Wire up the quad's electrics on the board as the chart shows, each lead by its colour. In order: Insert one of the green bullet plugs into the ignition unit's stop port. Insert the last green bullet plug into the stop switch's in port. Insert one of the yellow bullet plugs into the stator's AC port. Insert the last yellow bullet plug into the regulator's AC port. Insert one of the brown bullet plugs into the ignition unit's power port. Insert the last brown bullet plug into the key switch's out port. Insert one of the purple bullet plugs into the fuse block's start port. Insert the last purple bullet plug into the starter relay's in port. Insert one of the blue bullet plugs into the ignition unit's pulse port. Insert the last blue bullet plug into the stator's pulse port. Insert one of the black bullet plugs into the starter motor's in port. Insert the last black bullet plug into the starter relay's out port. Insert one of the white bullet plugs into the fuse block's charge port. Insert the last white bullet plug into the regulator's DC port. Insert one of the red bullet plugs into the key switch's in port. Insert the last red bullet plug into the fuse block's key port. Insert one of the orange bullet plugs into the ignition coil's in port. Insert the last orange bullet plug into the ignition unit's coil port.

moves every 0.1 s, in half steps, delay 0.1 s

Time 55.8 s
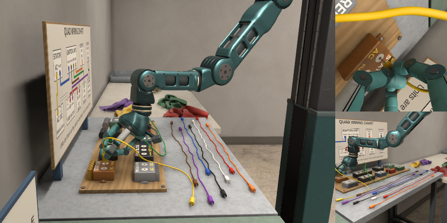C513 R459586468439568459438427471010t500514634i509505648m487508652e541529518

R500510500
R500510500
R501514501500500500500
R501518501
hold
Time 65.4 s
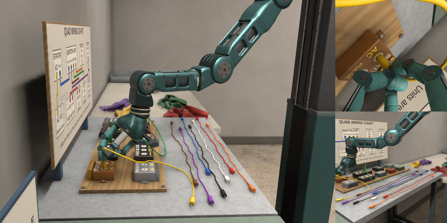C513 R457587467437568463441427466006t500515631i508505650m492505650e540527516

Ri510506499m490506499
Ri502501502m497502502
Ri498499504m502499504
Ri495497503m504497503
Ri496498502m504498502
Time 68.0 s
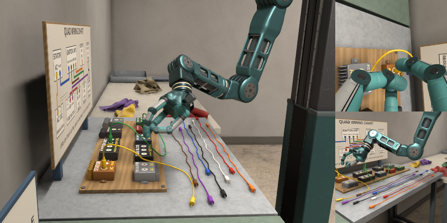C513 R490567465439559447421460546014t500515631i514508652m486508652e566546533

R532498475465524461500t500500502
R533496476467524460500t500499502
R534500478470524460500t500499502
R534502481471524459500
R533506482472522457500t500501498
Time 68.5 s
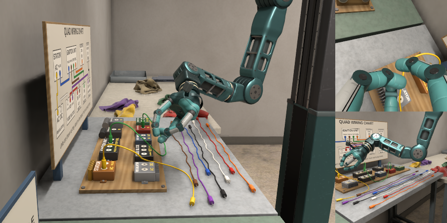C513 R499567458449563442427504569014t500514634i514508652m486508652e571547535

R531512484477522456500t500501497
R533520485478522454500t500501497
R536528488480524453500
R536532491480524453500
R534534492482522453500
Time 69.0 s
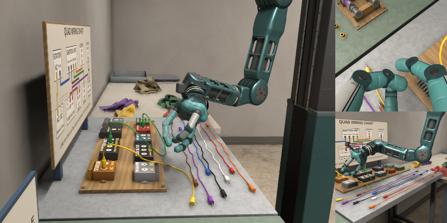C513 R508572454463569437454545577014t500515630i514508652m486508652e577549537

R533536493484522452500
R533536493484522452500
R531536492485522453500t500500501
R530538493487522455500
R524544496489518463500
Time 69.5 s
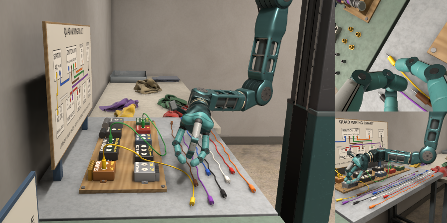C513 R517581452481572433494568574014t500515631i514508652m486508652e582550540

R518552499491514473500t500499501
R510540499496508484500t500499502
hold
R500502500500500500500t500499502
Rt500500501
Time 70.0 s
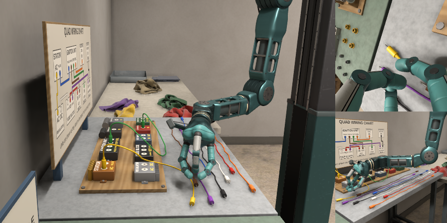C513 R521590451488571431513570570014t500514633i514508652m486508652e584550541

Rt500501497
R499500499
R496510482
R494522462500498500500t500500499
R491532450
R492538452
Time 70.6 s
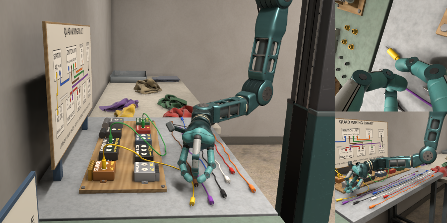C513 R520592448488571430512571570014t500515630i514508652m486508652e581549539

R495534466
R497528483
R499520493t500500501
R501516499
R500508500t500500501
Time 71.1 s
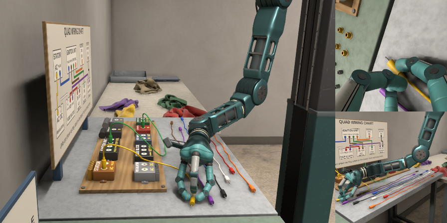C513 R519600440488571430512571570014t500515630i514508652m486508652e575548532

Rt500500501
Rt500499501
Rt500499502
Rt500499502i495497500m505497500
Ri480489487m520489487
Rt500501497
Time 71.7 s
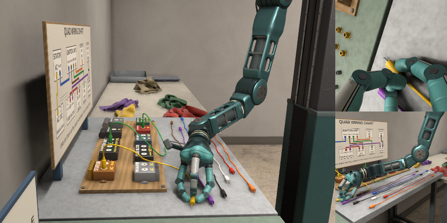C513 R519601440488571430512571570013t500514633i513508653m487508653e574548532

Ri483491488m517491488
Ri484491489
Rt500500499i484492490
Ri484492490
hold
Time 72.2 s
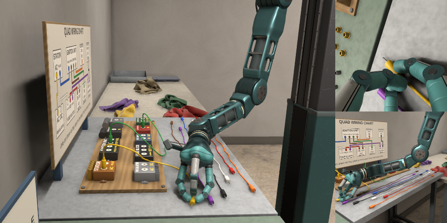C513 R519601440488571430512571570010t500515630i511506651m489507651e574548532

hold
hold
R500478506500498500500
R501454513503496503500
R504436516510490510500
R505438514520482517500
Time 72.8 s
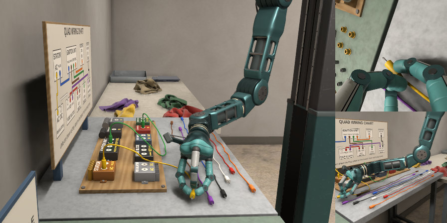C513 R519595442489572431509570571010t500515630i511506651m489507651e576548534

R501456507528476523500
R499480499534472526500
R496492493536472529500
R493492493536472529500
R490486496538472527500
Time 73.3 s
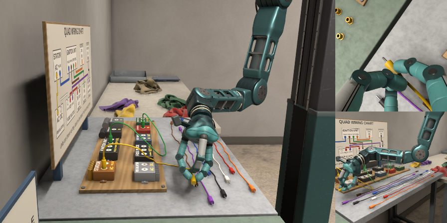C513 R519588443484585450478547586010t500514630i511506651m489507651e575548532

R489482500538474527500
R486476503541474527500
R482472507541476527500
R477466508542476526500
R474464511543478525500
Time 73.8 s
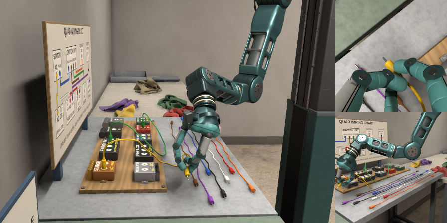C513 R515583444472592474453511588010t500515630i511506651m489507651e568544522

R470458512543478525500
R469454514542478526500
R464452518542480526500
R463450522543480525500
R460452528545480526500
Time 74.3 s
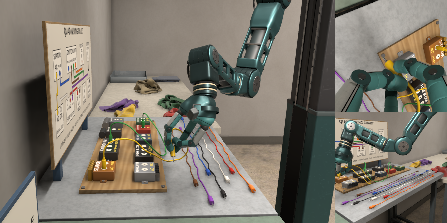C513 R507572449453588501440467572010t500515630i511506651m489507651e562537510

R458456532543480525500
R456468540543480525500
R457484547543478525500
R458522552539478518500
R460556550532482510500
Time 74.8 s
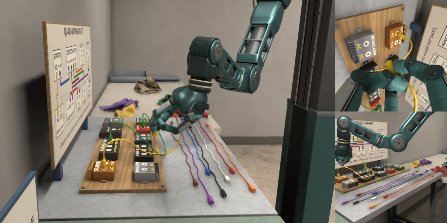C513 R494562460431568523441428536010t500514630i511506651m489507651e560532503

R470578535518488499500
R484584518506494492500
R493574507497498489500
R499554501496500490500
R500528500
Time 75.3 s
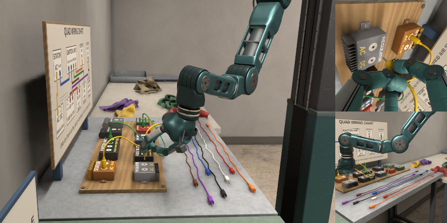C513 R488581466431568525436427524010t500515630i511506651m489507651e559534507

hold
hold
hold
hold
R500502500
R499506499
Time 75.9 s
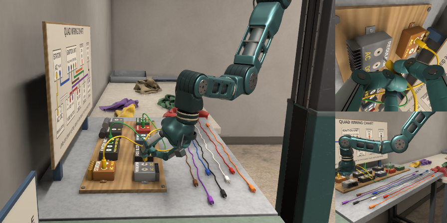C513 R489584466432569524435428525010t500515630i511506651m489507651e559534507

R499512499
R500512500
R500512500
R500510500
R500508500
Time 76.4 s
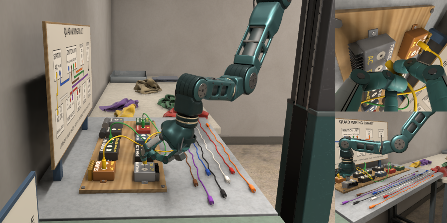C513 R488586466432569524435428525010t500514630i511506651m489507651e559534507

R501510501
R500510500
R500510500
R500512500
R500512500
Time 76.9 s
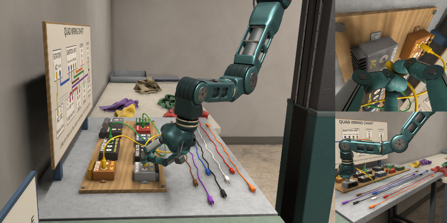C513 R488588466432569524436428525010t500515630i511506651m488507651e558534507

R500510500501500499500
hold
hold
Rt500500501i502501499m499501499
Ri510506499m490506499
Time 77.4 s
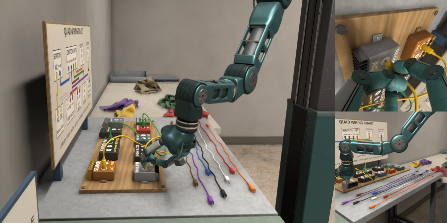C513 R488589466432569525436428525010t500515630i511506651m488507651e558534507

Rt500500501i510506498m490506498
Rt500500501i509505499m490505499
Rt500499502i500500502m500500502
Ri496498503m504497503
Rt500499500i495497502m506497502
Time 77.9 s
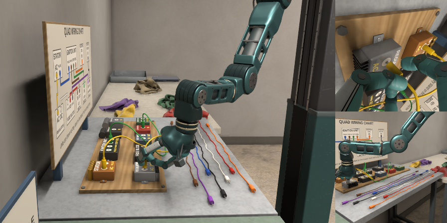C513 R488590466432569525435428524026t500515632i521512650m478513650e558534507

Rt500500496i496498501
Rt500501496
Rm501499500
hold
hold
R500490500
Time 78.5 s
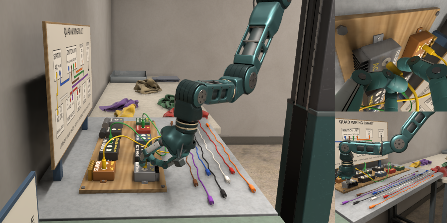C513 R488590466432569525435428524018t500515629i516509652m484509652e558534507

R499480501501500501500t500500501
R496478501
R494482503t500500501
R494486503t500500501
Rt500500501
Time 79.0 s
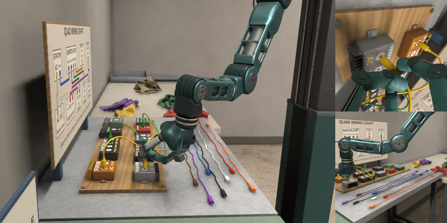C513 R488586466432569525436427524018t500515629i516509652m484509652e558534507

R499498501t500500501
Rt500500501
Rt500499502
Rt500499502
Rt500499502i491495500m509495500
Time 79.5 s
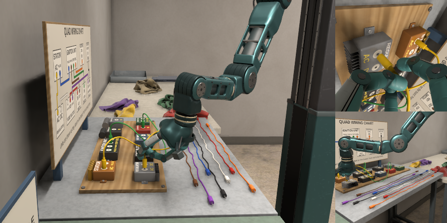C513 R487585467432569525436427524018t500515631i516509652m484509652e558534507

Ri483490492m517490493
Rt500501498i484491491m516491491
Rt500501497i485491489m515491489
Ri481489486m519489486
Ri481489485m519489485
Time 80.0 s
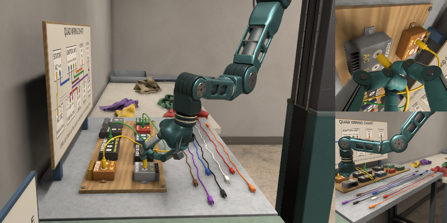C513 R487585467432569525436427524006t500514632i508505650m492505650e558534507

hold
Ri481489486m519489486
hold
hold
R497502500
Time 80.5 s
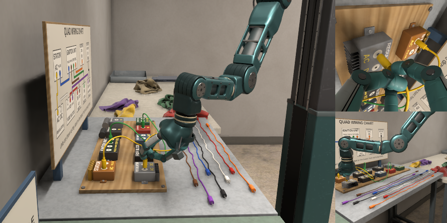C513 R487585467432569525436427524005t500514630i508505650m492505650e558534507

R496508501
R497514503
R499520501
R500526503501500499500
R500530503
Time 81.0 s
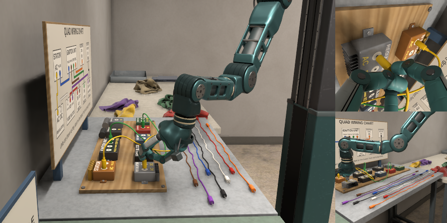C513 R486586467431568525437427524006t500515630i508505650m492505650e557533507

R501536501
R499534501
R500532503
R503526503t500499500
R504510501
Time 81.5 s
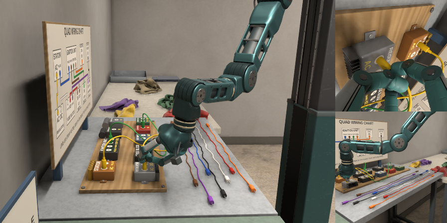C513 R486588467430567525438426524006t500516629i507504649m492505649e557533506

R504494501
R501492501
Rt500500501
hold
hold
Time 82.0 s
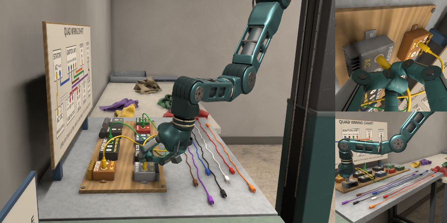C513 R486587467432569525436427524005t500515629i507504649m492505649e557533507

hold
hold
Rt500499502i488493492m512493492
Rt500499503i510506499m490506499
hold
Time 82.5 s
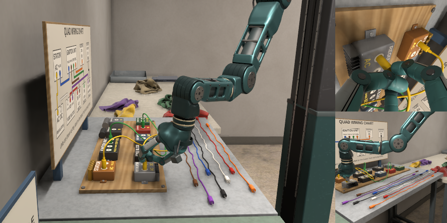C513 R486587467432569525436427524006t500515629i508505650m492505650e557533507

Rt500499503i510506498m490506498
R501500501t500499503i505503502m495503502
Rt500500501i499500503m501499503
Rt500500498i496498503m504498503
Ri496498502m504498502
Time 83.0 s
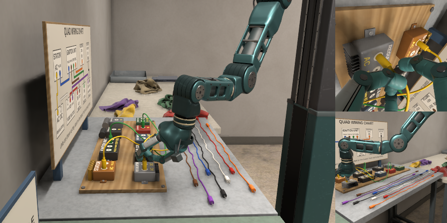C513 R486587467432568525436427524019t500514633i517510650m483510651e558533507

Rt500500498
Ri499499501
Rt500501499
hold
R501496499
R516482493
R537464486500500503500
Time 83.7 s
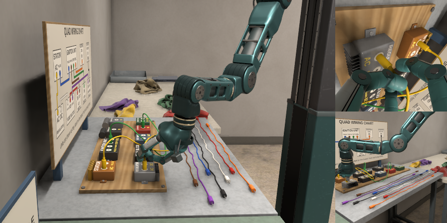C513 R487587467432568525436427524015t500515631i514508652m486508652e558533507

R560444478503500509500t500500501
R575430474505502514500
R567440480501504513500t500499502
R536472491
R507494499t500499502
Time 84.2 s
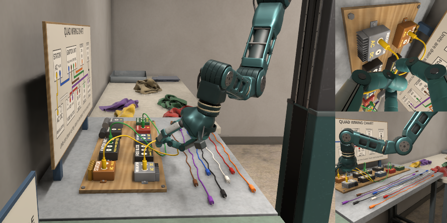C513 R501573462427563527442422523015t500515631i514508652m486508652e566536506

R497502500500502500500
hold
Rt500501497
hold
R504496499
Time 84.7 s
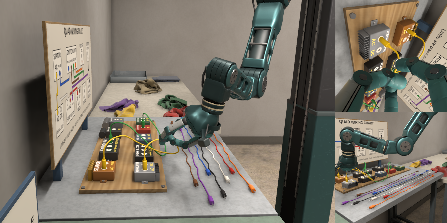C513 R502572462427562527442422524014t500514633i514508652m486508652e567537506

R514490497499502501500t500500499
R523482495496506501500
R528480495494506503500
R527482496490508498500
R518496505479514484500
